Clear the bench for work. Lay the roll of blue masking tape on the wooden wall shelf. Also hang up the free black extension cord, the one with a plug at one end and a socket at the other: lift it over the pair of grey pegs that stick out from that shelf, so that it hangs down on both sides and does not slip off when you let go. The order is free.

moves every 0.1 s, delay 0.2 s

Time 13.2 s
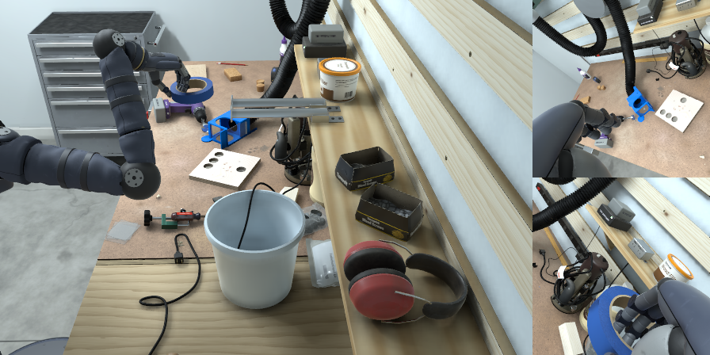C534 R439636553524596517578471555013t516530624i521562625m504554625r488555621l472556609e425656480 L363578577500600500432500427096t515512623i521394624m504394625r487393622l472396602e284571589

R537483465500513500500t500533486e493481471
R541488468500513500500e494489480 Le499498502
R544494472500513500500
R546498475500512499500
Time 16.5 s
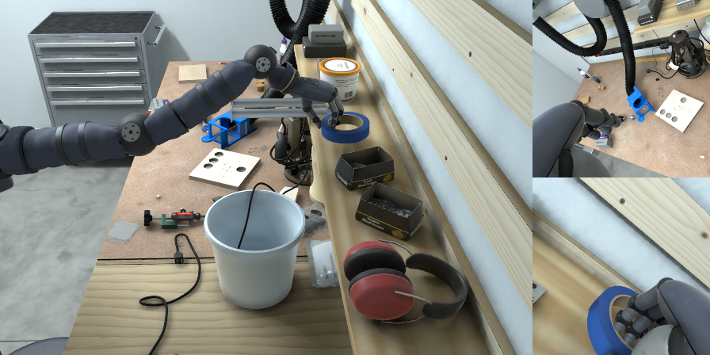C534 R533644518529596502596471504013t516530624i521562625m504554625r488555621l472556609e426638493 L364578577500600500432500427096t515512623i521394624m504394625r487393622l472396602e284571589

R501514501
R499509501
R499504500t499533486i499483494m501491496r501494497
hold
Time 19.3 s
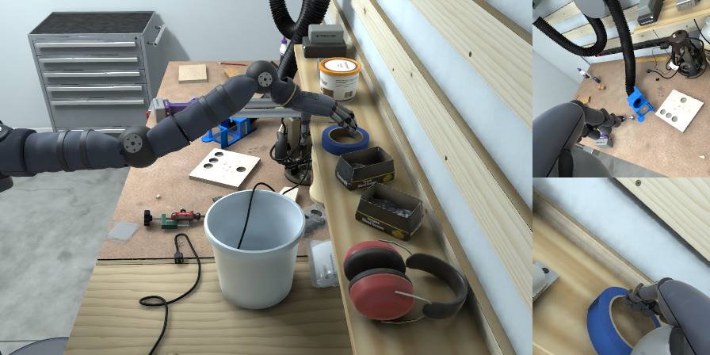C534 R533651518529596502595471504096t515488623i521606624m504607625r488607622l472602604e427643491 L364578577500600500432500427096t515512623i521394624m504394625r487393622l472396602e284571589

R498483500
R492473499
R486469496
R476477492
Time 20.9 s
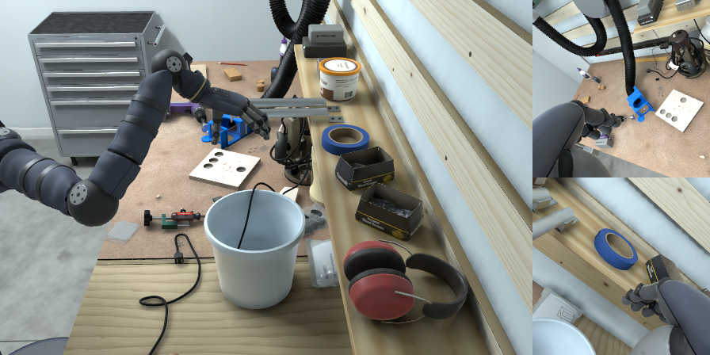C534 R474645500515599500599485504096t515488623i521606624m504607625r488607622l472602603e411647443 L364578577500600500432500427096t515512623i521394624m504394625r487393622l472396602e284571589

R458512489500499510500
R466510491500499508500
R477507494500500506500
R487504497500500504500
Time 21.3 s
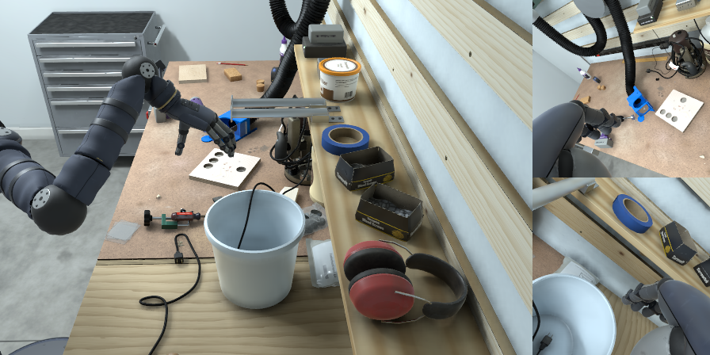C534 R458649496504600500600496505096t515488623i521606624m504607625r488607622l472602603e400642432 L363578577500600500432500427096t515512623i521394624m504394625r487393622l472396602e284571589

R495502499
hold
hold
R499500500
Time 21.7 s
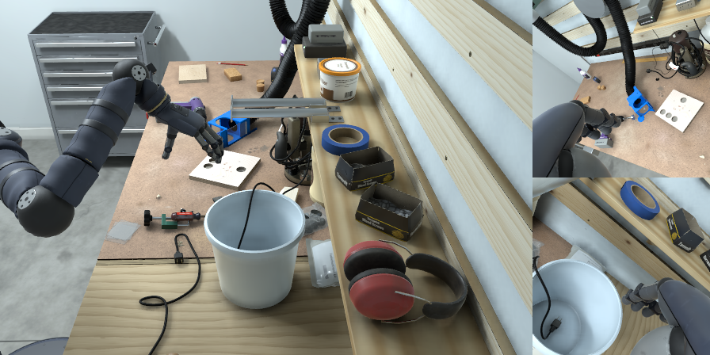C534 R455651495500600500600500505096t515488623i521606624m504607625r488607622l472602603e398641430 L364578577500600500432500427096t515512623i521394624m504394625r487393622l472396602e284571589

Rm500499500
Ri499500500m499487501r500494501l500501499
Ri497500500m500456488r500467498l501484505
Ri495500500m501442464r501438474l505453499
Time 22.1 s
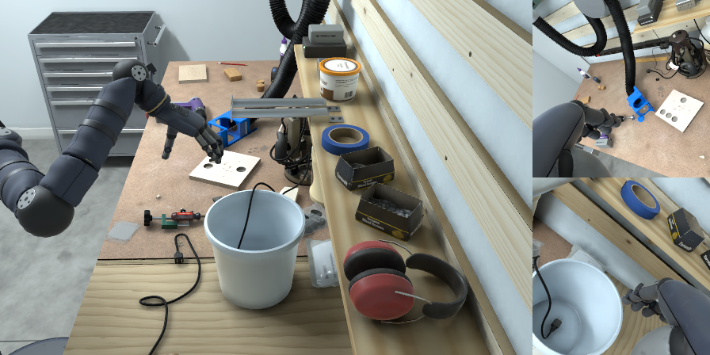C534 R454651495500600500600500505096t515488623i521606624m504604625r488606622l472602604e398641430 L363578577500600500432500427096t515512623i521394624m504394625r487393622l472396602e284571589

Rm502455455r502444452l507438473
Rm502479465r501468449l505455452
Rr500492470l502483458
Rm500498493r501499489l500499481
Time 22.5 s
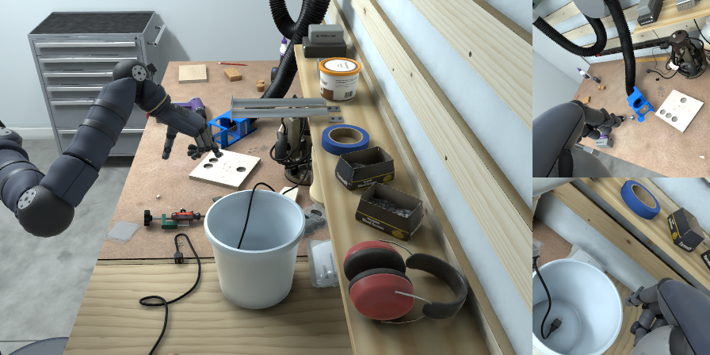C534 R454651495500600500600500505072t515488623i516606624m506545580r489540573l479537572e398641430 L364578577500600500432500427096t515512623i521394624m504394625r487393622l472396602e284571589

Rm500500495r501500496l500502495
R499503500t500507502i500493502l500501498
R496510498t500512502i500488502
R491520495500498500500t500511501r500500499e479495484
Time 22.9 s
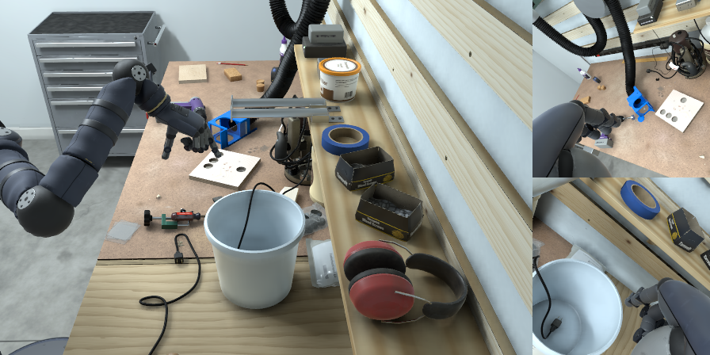C534 R454651495500600500600500505071t515489623i516605624m506544575r490540567l479539561e398641430 L364578577500600500432500427096t515512623i521394624m504394625r487393622l472396602e284571589

R487531493500497500500t500510499i500488495
R484540491500496500500t500508495i500490491
R483546489500496500500t500510489i500488484
R483549489501496500500t500512483i500489486
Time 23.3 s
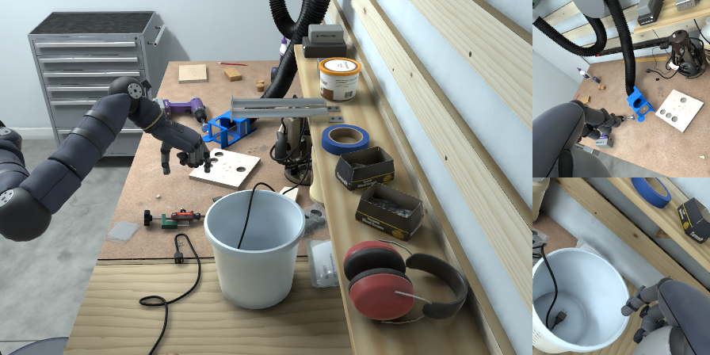C534 R449667491500600499600500510044t516505622i516585619m506544574r490540566l478539560e386637422 L363578576500600500432500427096t515512623i521394624m504394625r487393622l472396602e284571589

R484550490501496500500t501510486i501489491
R485550491500496500500t501512492i501490497e477498491
R486550491500496500500t501511497i501494499e482501493
R487551491500496500500t501510499i501495500
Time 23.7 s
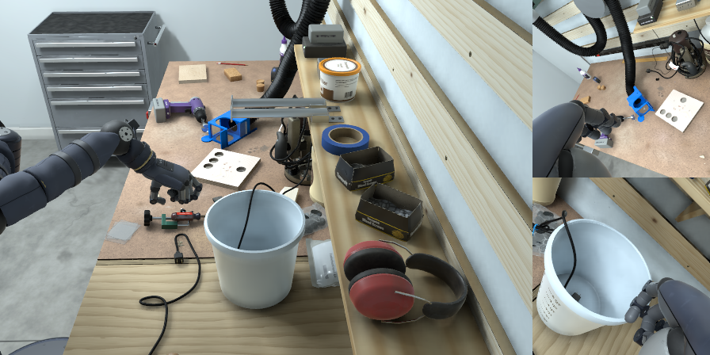C534 R442689487500600500599500516024t517519607i517571608m506544574r490540566l478539560e373634416 L363578577500600500432500427096t515512623i521394624m504394625r487393622l472396602e284571589

R487551491500496500500t500502500i501496500
R488551491500496500500t500499500i500497500
R489551491500497500500t500498500e501508499
R490552492500497500500t500503500e505513499
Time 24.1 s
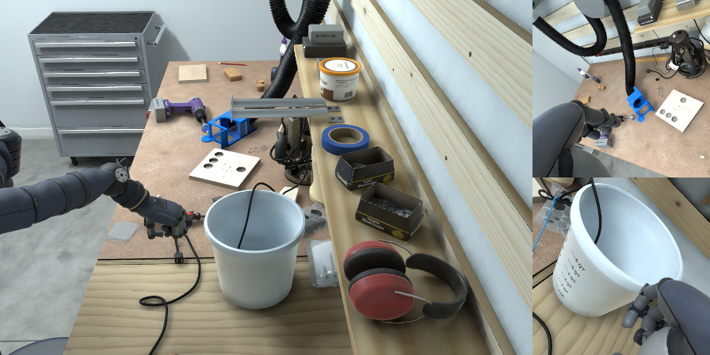C534 R437709483500600500598500521016t517524607i518567608m506544574r490540566l478539560e370634415 L363578577500600500432500427096t515512623i521394624m504394625r487393622l472396602e284571589

R491552492500497500500t500501499i500498499e508515500
R491550492500497500500t500506498i501493498m500500498r500500498l501500498e509517501
R492545493500497500500t500501500i500499500m500499500r499500500l500500499
R494537495500498500500t501505499i501496499m500500498r500500499l500500498
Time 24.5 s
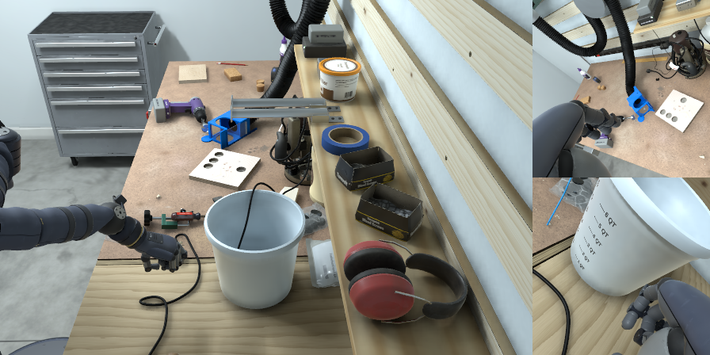C534 R433732480500600500597500526013t517526606i518565607m506544574r490540566l479539560e373641415 L364578577500600500432500427096t515512623i521394624m504394625r487393622l472396602e284571589

R495526496500499500500t500499501i499504501m500500501r500500501l500500501
R497515497500499500500
R498506499t500498501
hold
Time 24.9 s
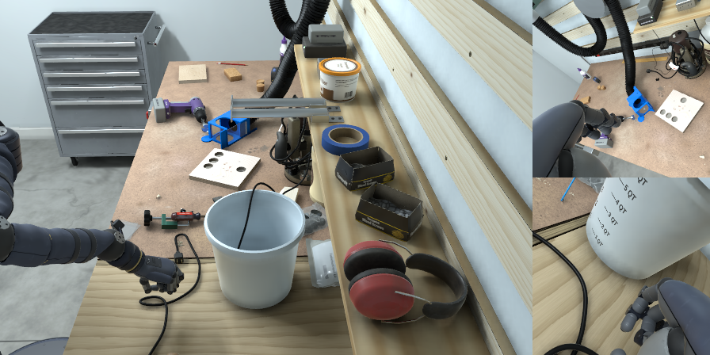C534 R431744478500600500596500528012t517528606i517566607m506544574r490540566l479539559e376646416 L364578577500600500432500427096t515512623i521394624m504394625r487393622l472396602e284571589

R500500500
hold
R500503500
R501510500
R501519500500501500500
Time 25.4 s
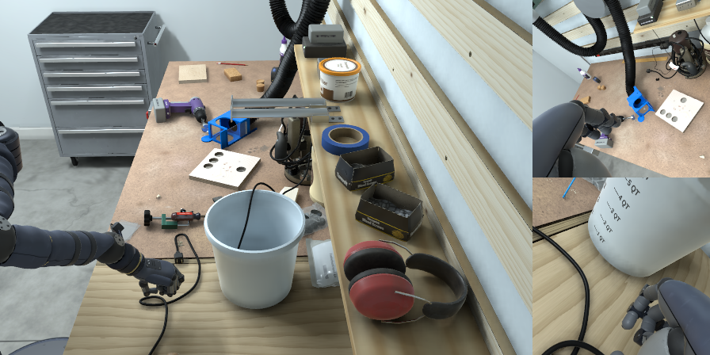C534 R431745478500600500596500528013t517527607i517567608m506544574r490540566l479539560e376646416 L363578577500600500432500427096t515512623i521394624m504394625r487393622l472396602e284571589

R501525500500502499500
R501525500
R501522500500501500500
R500518500e518502509
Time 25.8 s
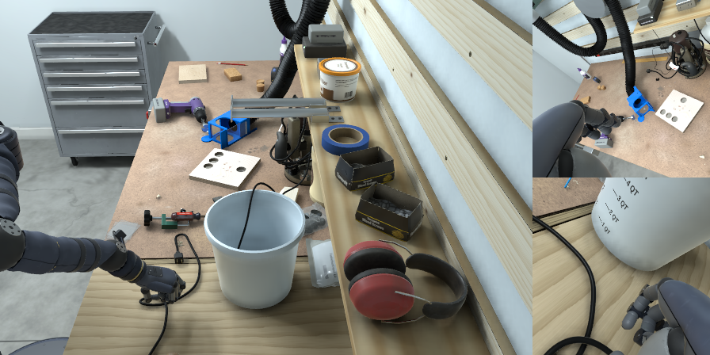C534 R431754478500600500596500527013t517527607i517567608m506544574r490540566l479539560e380652418 L363578577500600500432500427096t515512623i521394624m504394625r487393622l472396602e284571589

R500514500e523495512
R499510500e521494512
hold
hold
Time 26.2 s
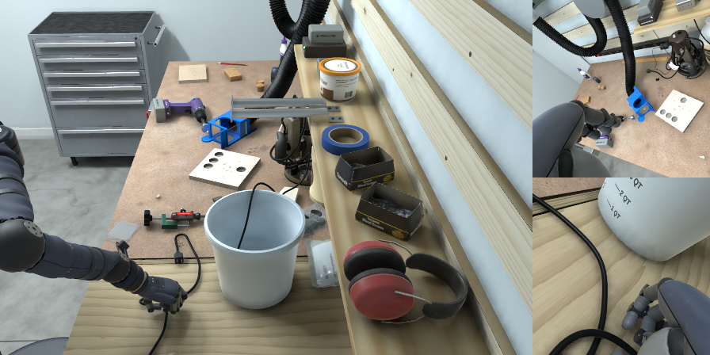C534 R431761478500600500596500526013t517527607i517567608m506544574r490540566l479539560e389652423 L363578576500600500432500427096t515512623i521394624m504394625r487393622l472396602e284571589

R499500500
R499500500
hold
hold
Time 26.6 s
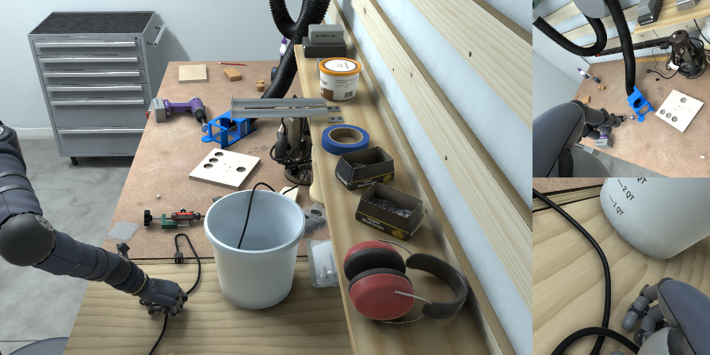C534 R431762478500600500597500526013t517527607i517567608m506544574r490540566l479539560e389652423 L363578576500600500432500427096t515512623i521394624m504394625r487393622l472396602e284571589

hold
R500500499
R500500499
hold
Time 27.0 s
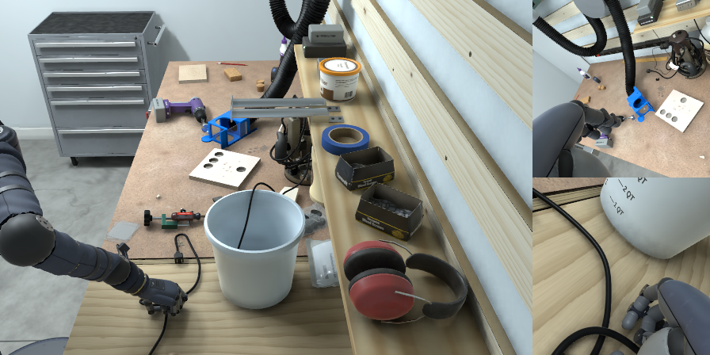C534 R431762478500600500597500526013t517527607i517567608m506544574r490540566l479539560e389652423 L364578577500600500432500427096t515512623i521394624m504394625r487393622l472396602e284571589

hold
hold
Rt500505500i501495500
hold
hold
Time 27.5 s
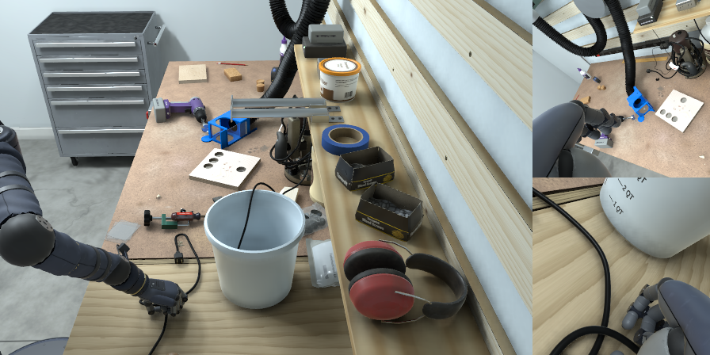C534 R431762477500600500597500526010t517529607i518565608m506544574r490540566l479539560e389652423 L364578577500600500432500427096t515512623i521394624m504394625r487393622l472396602e284571589

Rt500502500i500495500
Ri500495500
Rt500501500i500495500
Rt500503500i501495500
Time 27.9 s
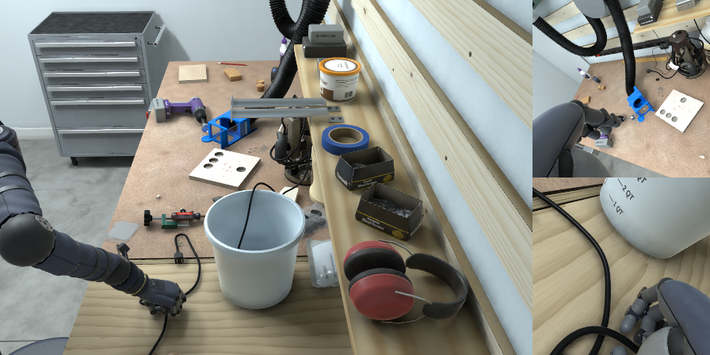C534 R431762477500600500597500526004t517533607i518559608m506544574r490540566l479539560e389652423 L364578577500600500432500427096t515512623i521394624m504394625r487393622l472396602e284571589

Rt500504500i501495500
Ri501495500
Rt500503500i500495500
Rt500504499i500495499
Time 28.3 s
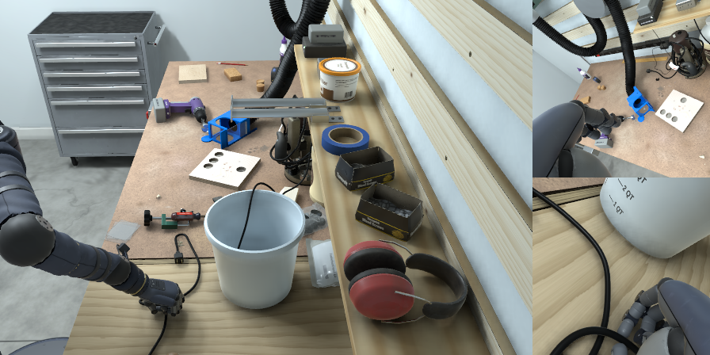C534 R431762477500600500597500526000t517535608i519554609m506544574r490540566l479539560e389652423 L364578577500600500432500427096t515512623i521394624m504394625r487393622l472396602e284571589

Rt500502498i500496498
Rt501511493i502489493m500500498r500500498l500500498
Rt503518489i504483488m500500497r500500497
Rt503521487i504481486m500500497l501500497
Rm500500497r500500497l501501497
Rm500500497r500500497
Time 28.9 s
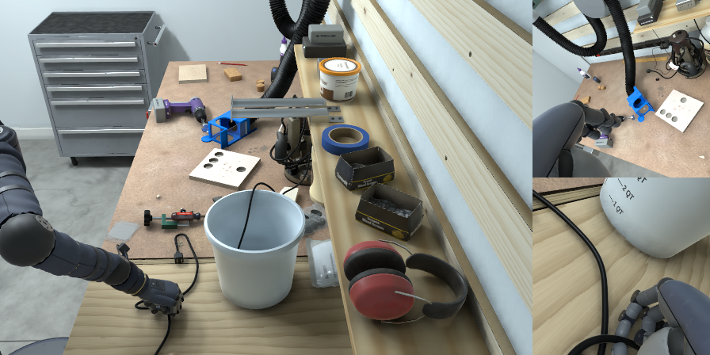C534 R431762477500600500597500526000t518536606i520553608m506544571r490540563l479539558e389652423 L364578577500600500432500427096t515512623i521394624m504394625r487393622l472396602e284571589

Rm500500497l501500498
Rm500500497r500500497l500500498
R500497500m500500497l500500498
R500493500m500500497r500501497l500500498
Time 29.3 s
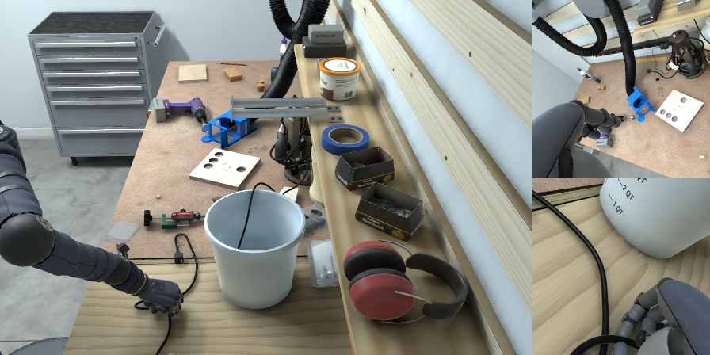C534 R431762477500600500597500526000t518536606i519553608m506544568r490540560l479540555e389652423 L364578577500600500432500427096t515512623i521394624m504394625r487393622l472396602e284571589

R500487500m500500497l500501498
R500482500r500501498
R499477501m500501498r499501498
R500472501l500501499
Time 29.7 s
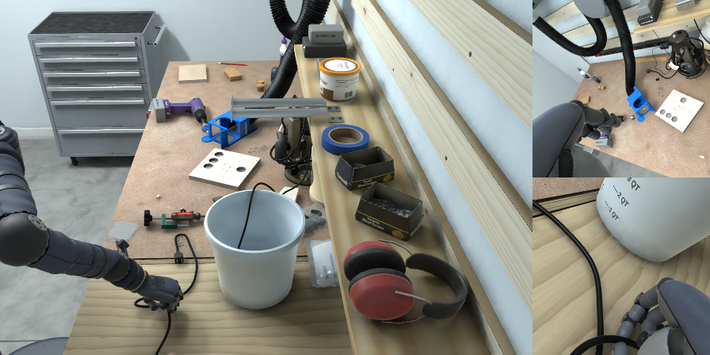C534 R431757477500600500597500526000t518536606i519553608m507544564r490541558l479541552e386649421 L364578577500600500432500427096t515512623i521394624m504394625r487393622l472396602e284571589

R501467502r499501499
R501465504r500502499
R502463506
R503461507
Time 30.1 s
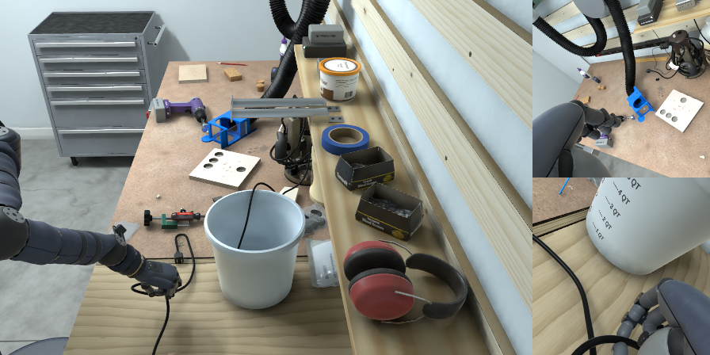C534 R432743478500600500597500526000t518536606i519553608m507545563r490542556l478542551e380642418 L364578576500600500432500427096t515512623i521394624m504394625r487393622l472396602e284571589

R503460510
R504459513
R506458515
R507457516500499500500
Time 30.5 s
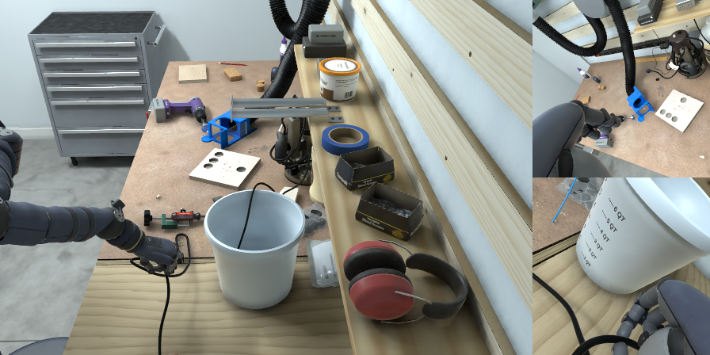C534 R433725483500600500597500526000t518536606i519553608m507545563r490543556l478542551e375633417 L363578577500600500432500427096t515512623i521394624m504394625r487393622l472396602e284571589

R507456518i504482488
R506456519e500495501
R506457519
R506457518500499500500
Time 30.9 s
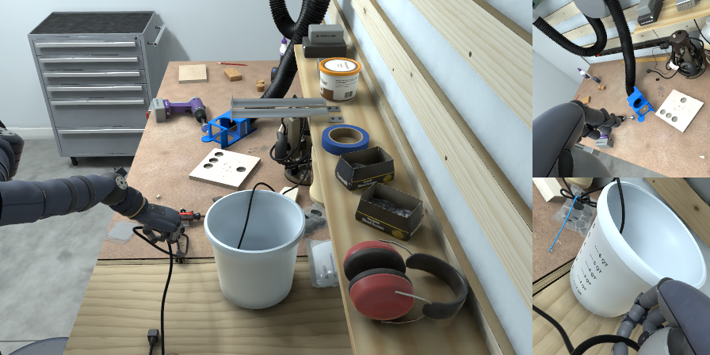C534 R436704491500600500596500527000t518536606i519553608m507545563r490543556l478542551e375628418 L364578577500600500432500427096t515512623i521394624m504394625r487393622l472396602e284571589

R505458518
R504458520
R504458520
R503459520
